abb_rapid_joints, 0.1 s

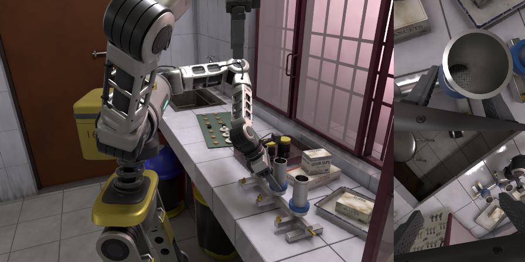R joints 160 31 -110 83 -33 115 -125, 303 -157 1396, 0 0 -100, 0 100 0, 110. L joints 95 24 -122 116 -138 66 107, 451 68 917, 57 -3 -82, -6 -100 0, 58. Torso joints 465. Base. Camera 267 -850 1506, -7 91 -40, 100 6 -4
T_ROB_R: MoveAbsJ [159.6,30.7,-109.9,82.8,-32.9,115.4,-125.2], vmax, fine, tool0;
T_ROB_R: g_MoveTo 110.0;
T_ROB_L: MoveAbsJ [95.0,23.6,-122.4,115.8,-137.9,66.3,107.3], vmax, fine, tool0;
T_ROB_L: g_MoveTo 58.5;
Set_torso [465.2];
Set_base [0.0,0.0,0.0];

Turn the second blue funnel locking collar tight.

T_ROB_R: MoveAbsJ [159.6,30.7,-110.0,82.7,-32.9,115.5,-125.3], vmax, fine, tool0;
T_ROB_L: MoveAbsJ [96.6,27.9,-124.7,117.5,-140.8,57.0,96.9], vmax, fine, tool0;
T_ROB_L: g_MoveTo 52.5;
Set_base [0.1,0.0,0.0];
